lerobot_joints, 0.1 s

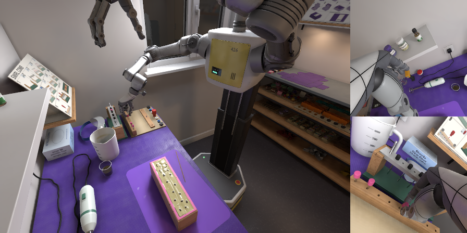R joints 17 73 -30 112 -142 61 -121, 540 -405 81, 3 0 -100, 97 -24 3, 0, tips 17 39 135, 17 64 136, 7 47 80, -11 43 71. L joints 110 38 -62 88 78 -98 72, 675 -6 606, 0 0 -100, -100 0 0, 104, tips 9 10 133, 25 -112 135, 6 -113 135, -11 -113 131. Torso joints 882. Base. Camera 893 461 687, -54 -61 -58, -74 67 -1
{"right_j1.pos": 17.3, "right_j2.pos": 73.5, "right_j3.pos": -30.1, "right_j4.pos": 112.1, "right_j5.pos": -141.7, "right_j6.pos": 60.5, "right_j7.pos": -120.7, "right_grip.pos": 0, "right_thumb_x.pos": 16.6, "right_thumb_y.pos": 38.8, "right_thumb_z.pos": 134.7, "right_index_x.pos": 17.2, "right_index_y.pos": 64.1, "right_index_z.pos": 135.8, "right_middle_x.pos": 6.6, "right_middle_y.pos": 46.7, "right_middle_z.pos": 79.9, "right_ring_x.pos": -10.5, "right_ring_y.pos": 43.4, "right_ring_z.pos": 70.9, "left_j1.pos": 110.2, "left_j2.pos": 38.1, "left_j3.pos": -61.9, "left_j4.pos": 88.1, "left_j5.pos": 78.1, "left_j6.pos": -98.0, "left_j7.pos": 71.9, "left_grip.pos": 100, "left_thumb_x.pos": 8.8, "left_thumb_y.pos": 9.9, "left_thumb_z.pos": 133.1, "left_index_x.pos": 24.9, "left_index_y.pos": -112.5, "left_index_z.pos": 134.8, "left_middle_x.pos": 6.5, "left_middle_y.pos": -112.6, "left_middle_z.pos": 135.3, "left_ring_x.pos": -11.3, "left_ring_y.pos": -113.2, "left_ring_z.pos": 131.3, "t1.pos": 881.6, "forward.pos": 0.0, "left.pos": 0.0, "turn_left.pos": 0.0}

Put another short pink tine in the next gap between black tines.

{"right_j1.pos": 17.3, "right_j2.pos": 73.4, "right_j3.pos": -30.1, "right_j4.pos": 112.1, "right_j5.pos": -141.7, "right_j6.pos": 60.5, "right_j7.pos": -120.7, "right_grip.pos": 0, "right_thumb_x.pos": 17.0, "right_thumb_y.pos": 43.7, "right_thumb_z.pos": 132.7, "right_index_x.pos": 17.7, "right_index_y.pos": 59.1, "right_index_z.pos": 133.8, "right_middle_x.pos": 6.5, "right_middle_y.pos": 46.6, "right_middle_z.pos": 78.5, "right_ring_x.pos": -10.6, "right_ring_y.pos": 43.6, "right_ring_z.pos": 70.2, "left_j1.pos": 110.2, "left_j2.pos": 38.1, "left_j3.pos": -61.9, "left_j4.pos": 88.1, "left_j5.pos": 78.1, "left_j6.pos": -98.0, "left_j7.pos": 71.9, "left_grip.pos": 100, "left_thumb_x.pos": 8.8, "left_thumb_y.pos": 9.9, "left_thumb_z.pos": 133.1, "left_index_x.pos": 24.9, "left_index_y.pos": -112.5, "left_index_z.pos": 134.8, "left_middle_x.pos": 6.5, "left_middle_y.pos": -112.6, "left_middle_z.pos": 135.3, "left_ring_x.pos": -11.3, "left_ring_y.pos": -113.2, "left_ring_z.pos": 131.3, "t1.pos": 881.6, "forward.pos": 0.0, "left.pos": -0.1, "turn_left.pos": 0.0}
